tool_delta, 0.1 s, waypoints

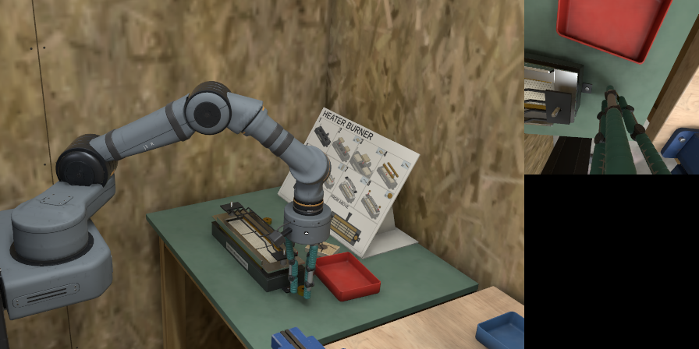R 118 786 1166, 1 100 0, 99 -1 -10, 24. Base. Camera 826, 1 40 92, 100 -3 0

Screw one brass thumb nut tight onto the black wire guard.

R520486443500500500491 B500500500
